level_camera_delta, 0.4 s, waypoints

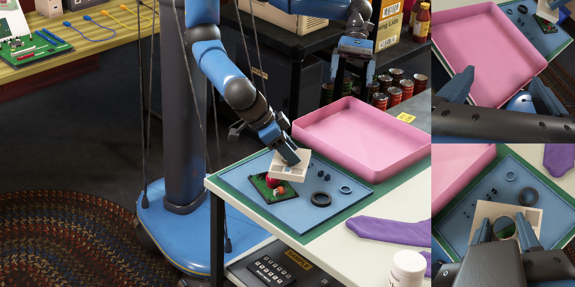R 195 986 1466, 60 80 4, 7 0 -100, 45. L 398 960 1820, -17 62 -76, -99 -13 11, 94. Base. Camera 1093, 0 55 84, 100 0 0

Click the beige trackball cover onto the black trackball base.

R473504496501451501490 L500500500500500500500
